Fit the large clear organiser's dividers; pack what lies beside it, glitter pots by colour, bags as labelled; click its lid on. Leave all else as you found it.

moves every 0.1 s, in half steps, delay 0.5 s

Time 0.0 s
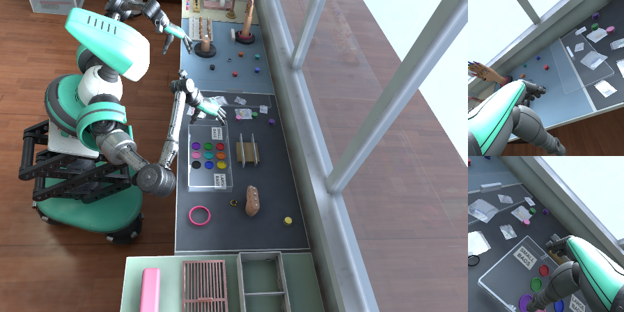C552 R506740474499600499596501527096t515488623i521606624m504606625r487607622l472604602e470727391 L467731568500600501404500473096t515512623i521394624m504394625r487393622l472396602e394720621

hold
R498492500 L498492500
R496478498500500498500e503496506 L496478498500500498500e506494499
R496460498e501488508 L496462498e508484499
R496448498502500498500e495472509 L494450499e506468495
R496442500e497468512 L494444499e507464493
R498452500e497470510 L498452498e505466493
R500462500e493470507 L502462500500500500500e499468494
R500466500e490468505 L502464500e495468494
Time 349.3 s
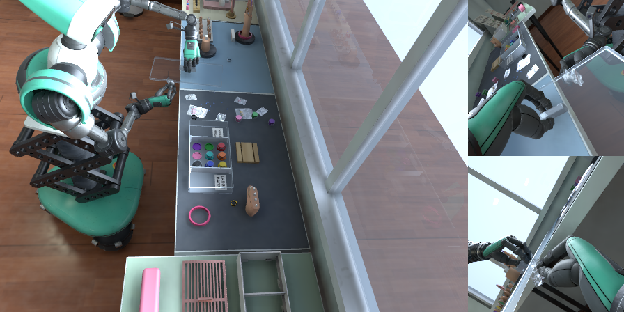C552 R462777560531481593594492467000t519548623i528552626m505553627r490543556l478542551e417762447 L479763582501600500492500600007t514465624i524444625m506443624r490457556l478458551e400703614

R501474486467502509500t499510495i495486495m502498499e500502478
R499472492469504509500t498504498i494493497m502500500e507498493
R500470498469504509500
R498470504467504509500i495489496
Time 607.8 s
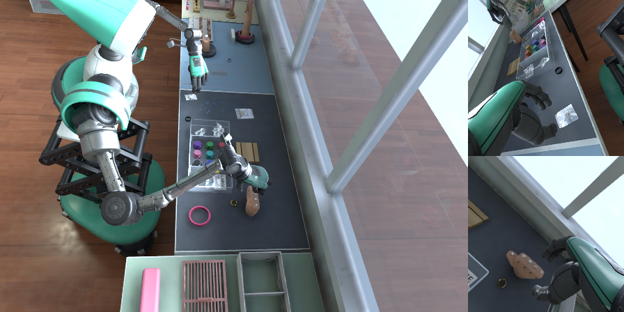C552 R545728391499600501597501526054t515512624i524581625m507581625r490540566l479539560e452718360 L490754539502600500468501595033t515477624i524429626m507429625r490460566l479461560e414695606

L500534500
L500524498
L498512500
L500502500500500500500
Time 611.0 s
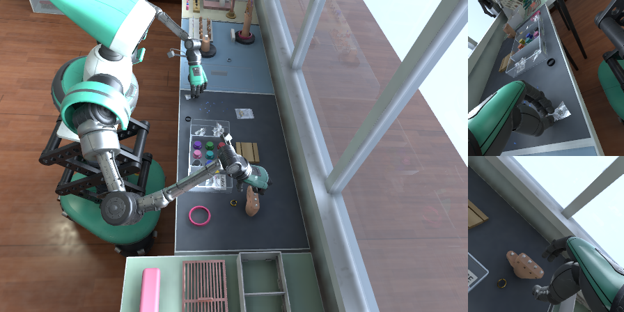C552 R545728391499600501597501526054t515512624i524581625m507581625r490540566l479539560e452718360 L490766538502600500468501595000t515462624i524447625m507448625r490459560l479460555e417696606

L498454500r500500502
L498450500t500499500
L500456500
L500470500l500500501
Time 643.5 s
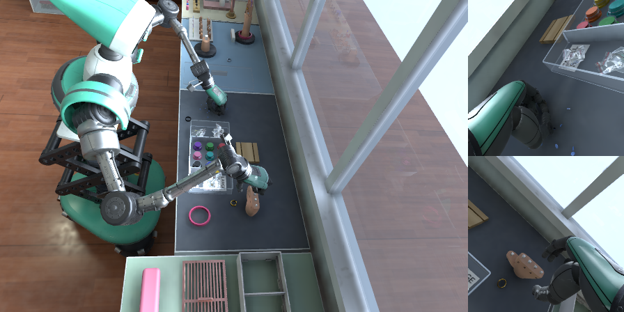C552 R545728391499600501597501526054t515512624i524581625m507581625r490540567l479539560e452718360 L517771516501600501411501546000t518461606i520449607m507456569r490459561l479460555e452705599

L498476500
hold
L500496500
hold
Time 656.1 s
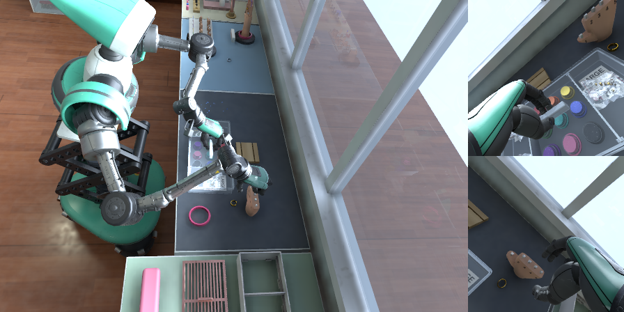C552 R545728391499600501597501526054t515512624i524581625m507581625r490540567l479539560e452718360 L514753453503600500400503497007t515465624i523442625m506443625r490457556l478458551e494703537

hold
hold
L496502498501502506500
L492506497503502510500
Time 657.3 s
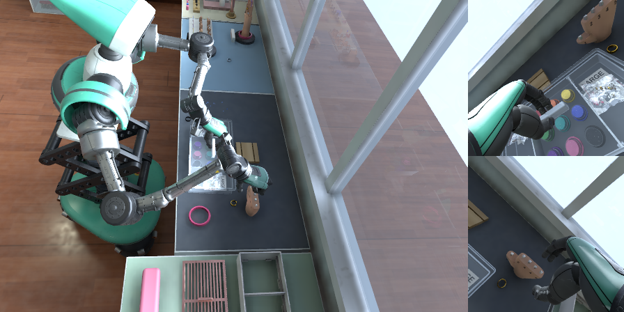C552 R545728391499600501597501526054t515512624i524581625m507581625r490540567l479539560e451718360 L516751452496600502400496498007t515465624i523442625m505443625r490457556l478458551e494701536

L492500505500500496500
L494502503499500494500
L496504500499500492500
L496506500499500492500
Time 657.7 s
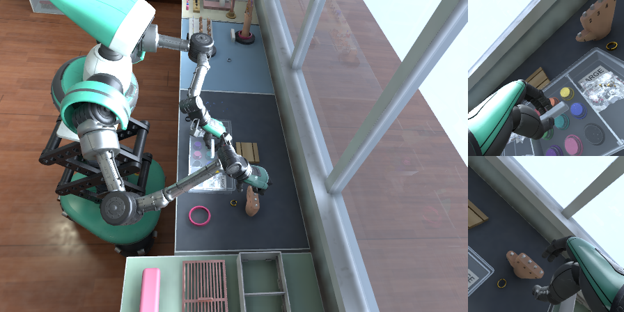C552 R545728391499600501597501526054t515512624i524581625m507581625r490540567l479539560e451718360 L515752453496600502400496498007t515465624i523442625m505443624r490457556l478458551e494702536

L496506500
L500506500500500498500
hold
hold
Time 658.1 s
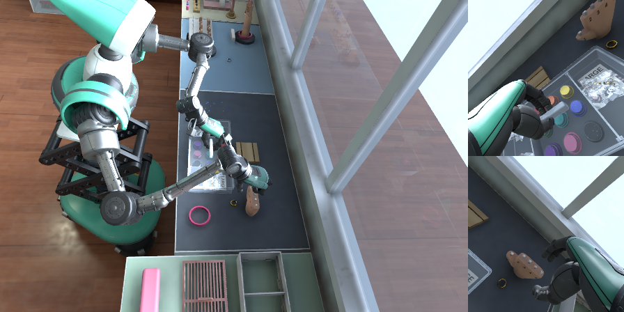C552 R545728391499600501597501526054t515512624i524581625m507581625r490540567l479539560e451718360 L514753453499600502400499498007t515465624i523443625m505443624r490457556l478458551e494702537

hold
L500492502500500502500
L500480502
L504470500500500502500
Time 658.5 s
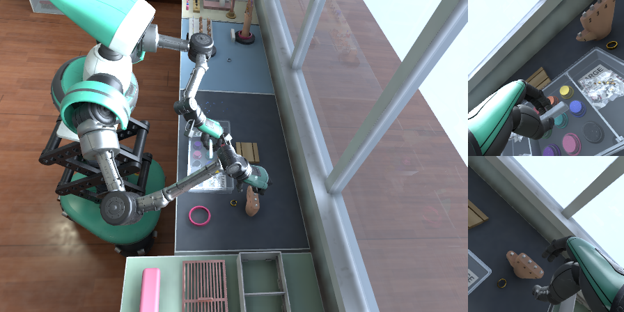C552 R545728391499600501597501526054t515512624i524581625m507581625r490540567l479539560e451718360 L514754453502600501400502498007t515465624i523443625m505444624r490457556l478458551e494703537

L508468499500500504500
L516476497e502484496
L520484494500500502500
L514490497
hold
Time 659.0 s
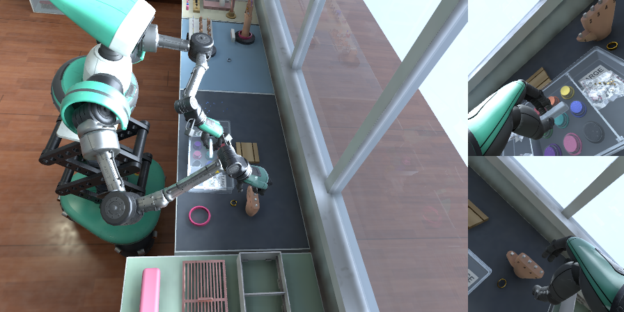C552 R545728391499600501597501526054t515512624i524581625m507581625r490540567l479539560e451718360 L514752453501600501400501498007t515465624i523443625m505443624r490457556l478458551e494702537

L500498500
hold
L498502500
L496512500502500504500
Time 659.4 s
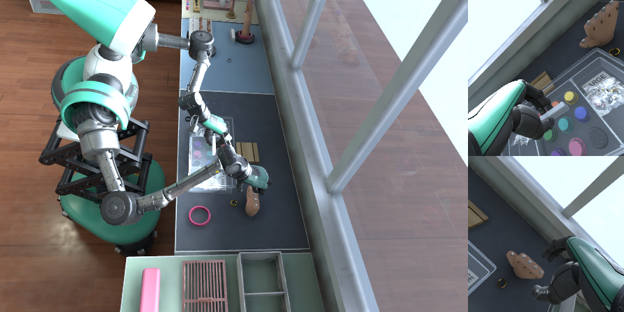C552 R545728391499600501597501526054t515512624i524581625m507581625r490540567l479539560e452718360 L517747453499600501400499498007t515465624i523443625m505443624r490457556l478458551e494699537

L494520501503498506500
L496520500i500505498m500508497
L498516500
L500512500
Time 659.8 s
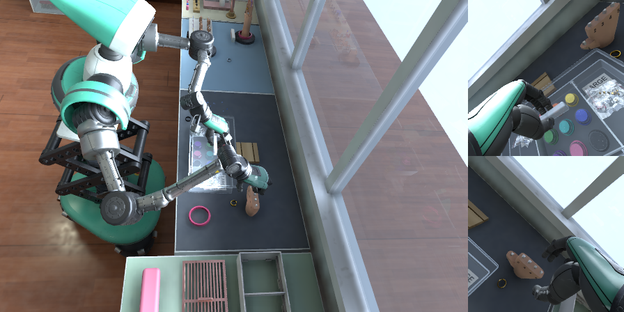C552 R545728391499600501597501526054t515512624i524581625m507581625r490540567l479539560e452718360 L517747452499600501400499498007t515465624i523443625m505443624r490457556l478458551e494699537

L498510500
L494506503
L491506507
L489506507
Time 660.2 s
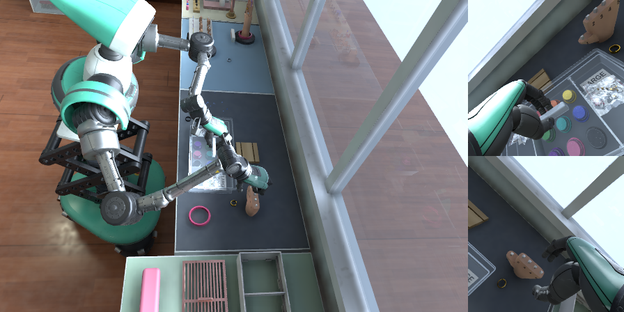C552 R545728391499600501597501526054t515512624i524581625m507581625r490540567l479539560e452718360 L516751452496600503400496497007t515465624i523443625m505443624r490457556l478458551e494701536

L489506507
L491508507500500498500
L494510505499500494500
L496510502499500492500
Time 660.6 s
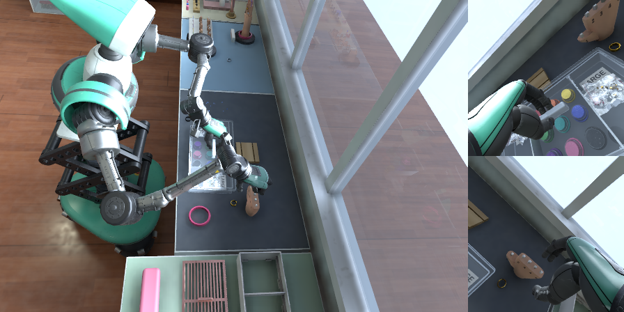C552 R545728391499600501597501526054t515512624i524581625m507581625r490540567l479539560e451718360 L516752453497600502400497497007t515465624i524443625m505443625r490457556l478458551e494702537

L494512503499500492500
L496516502
L498518502
hold
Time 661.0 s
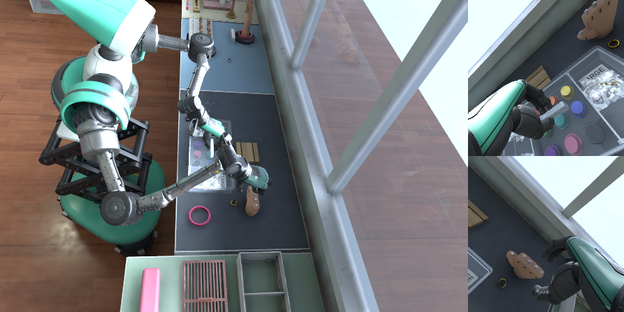C552 R545728391499600501597501526054t515512624i524581625m507581625r490540567l479539560e452718360 L514753453498600502400498497007t515465624i524443625m505443625r490457556l478458551e494703537

hold
hold
Lm500509496
L498512502
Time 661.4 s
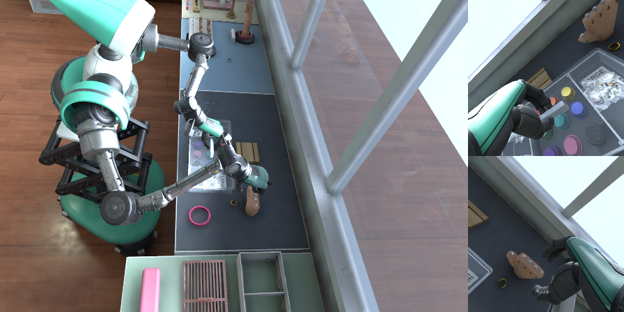C552 R545728391499600501597501526054t515512624i524581625m507581625r490540567l479539560e452718360 L514753453503600501400503497007t515464623i524442625m505443625r490457556l478458551e494703538

L498500504e500492500
L500488502502500504500
L504480502
L510472499500500504500
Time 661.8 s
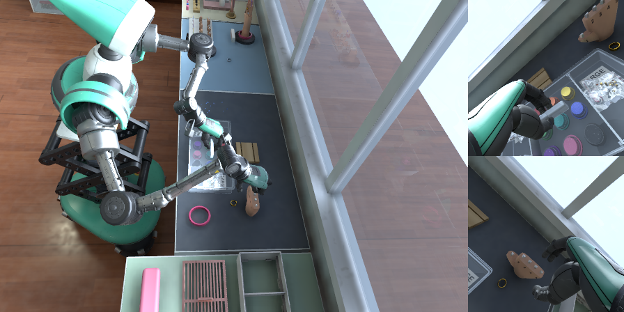C552 R545728391499600501597501526054t515512624i524581625m507581625r490540567l479539560e452718360 L514754453503600501400503497007t515464623i524442625m505443625r490457556l478458551e494703537

L516476497
L518484494500500502500
L512492495
L504496498
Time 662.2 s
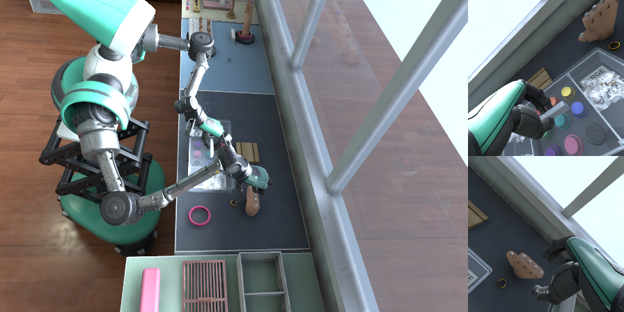C552 R545728391499600501597501526054t515512624i524581625m507581625r490540567l479539560e451718360 L514752454501600502400502497007t515465623i524442625m506443625r490457556l478458551e494702537

hold
hold
L492502499500498502500
L486508497502498504500
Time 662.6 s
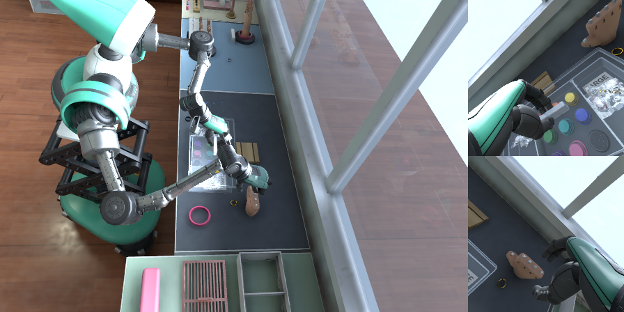C552 R545728391499600501597501526054t515512624i524581625m507581625r490540567l479539560e451718360 L518748453500600502400500497007t515465623i524442625m506443625r490457556l478458551e494700536

L488512499t500486496i498506498m500510495
L496514500
L500512500
L498510500
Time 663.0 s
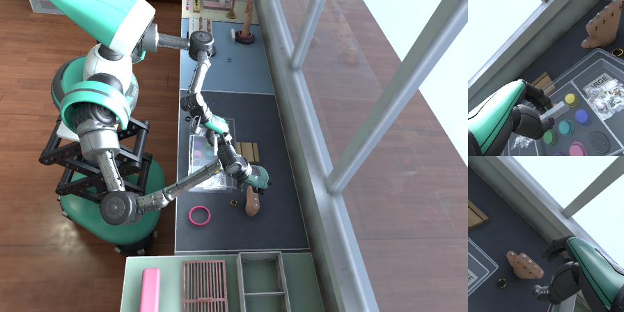C552 R545728391499600501597501526054t515512624i524581625m507581625r490540567l479539560e451718360 L518748453500600502400500497007t515465623i524442625m506443625r490457556l478458551e494700536

L494506503
L492502505
L491500507
L491500507
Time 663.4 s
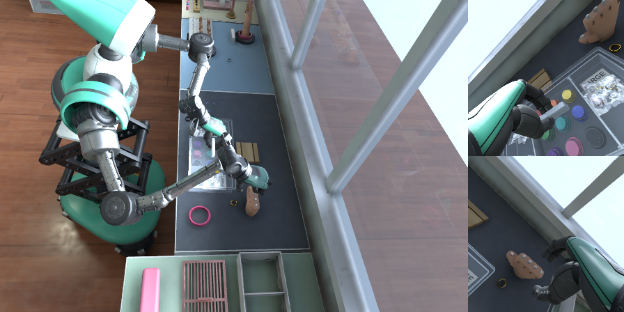C552 R545728391499600501597501526054t515512624i524581625m507581625r490540567l479539560e451718360 L516751452498600503400498497007t515465624i523442625m506443625r490457556l478458551e494701535

L492502505500500498500
L494504503499500494500
L496504500499500492500
L496504500499500492500e502494500
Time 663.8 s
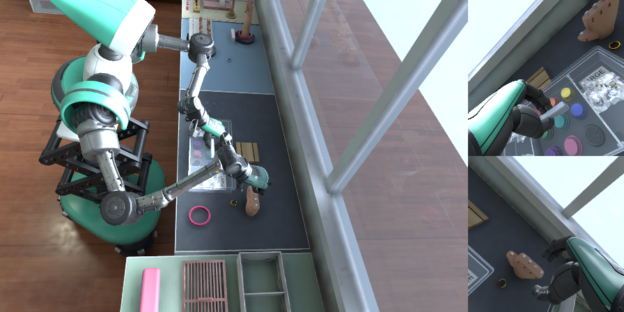C552 R545728391499600501597501526054t515512624i524581625m507581625r490540567l479539560e451718360 L514752453498600503400498497007t515465624i523442625m506443625r490457556l478458551e494702536

L498506500
L498508500
hold
hold
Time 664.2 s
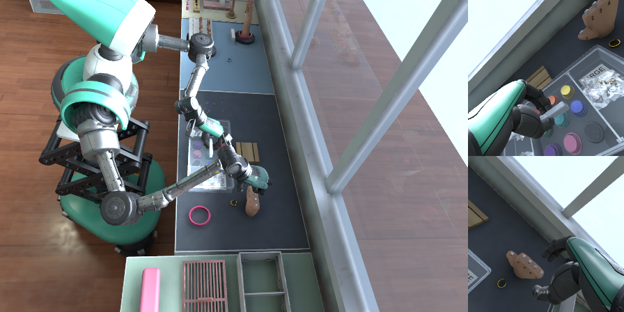C552 R545728391499600501597501526054t515512624i524581625m507581625r490540567l479539560e451718360 L513753454501600503400501497007t515465624i523442625m506443625r490457556l478458551e494702537

hold
L500494502
L500480502500500502500
L504470500500500504500
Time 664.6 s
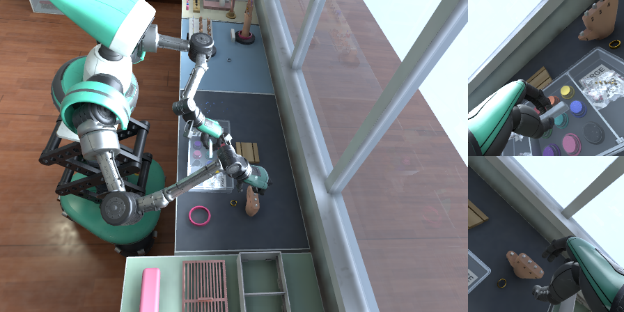C552 R545728391499600501597501526054t515512624i524581625m507581625r490540567l479539560e452718360 L513754454504600503400504497007t515465624i523442625m506443625r490457556l478458551e494702536

L508468499t501485495
L516476497500500502500
L520484494500500502500
L514492495
hold
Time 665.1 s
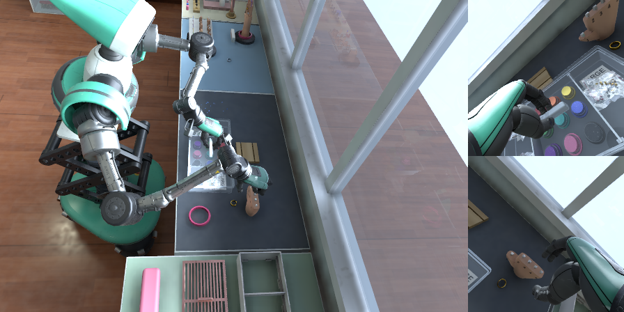C552 R545728391499600501597501526054t515512624i524581625m507581625r490540567l479539560e452718360 L514751454502600503400502497007t515465624i523442625m506443625r490457556l478458551e494701537

hold
hold
L494510503496502504500
L488520503495502509500
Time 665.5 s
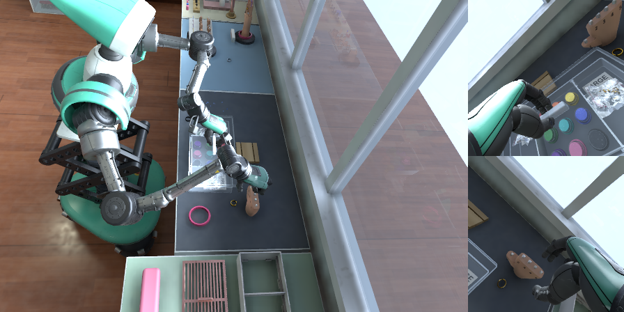C552 R545728391499600501597501526054t515512624i524581625m507581625r490540567l479539560e452718360 L517747453501600503400501497007t515465624i523442625m506443625r490457556l478458551e495699536

L490520501495502507500
L496516500i500505499m499510495
L500512500e500500500
L500510500e500496498
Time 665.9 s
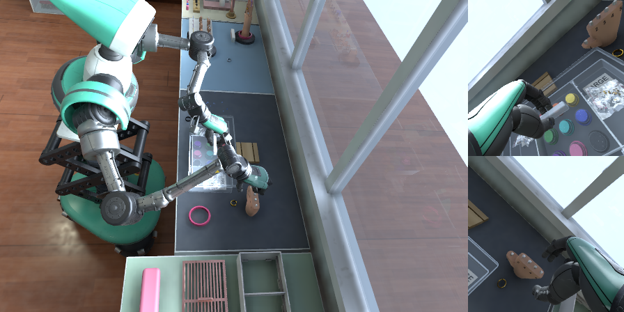C552 R545728391499600501597501526054t515512624i524581625m507581625r490540567l479539560e452718360 L517747453501600503400501497007t515465624i523442625m506443625r490457556l478458551e495699536

L496506502
L493506507
L489506507
L489506507
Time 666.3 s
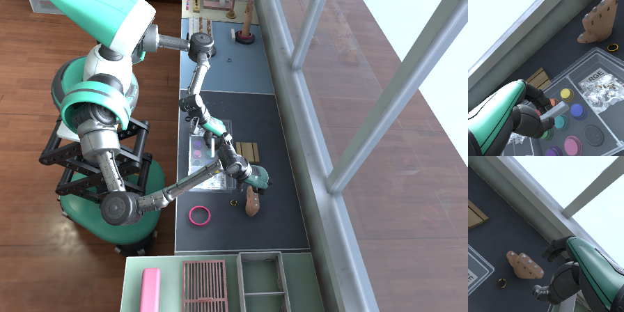C552 R545728391499600501597501526054t515512624i524581625m507581625r490540567l479539560e452718360 L515752453497600500400497498007t515465624i524442625m506443625r490457556l478458551e494703538

L490506505500500498500
L494504503499500494500
L496504502499500492500
L496506502499500492500
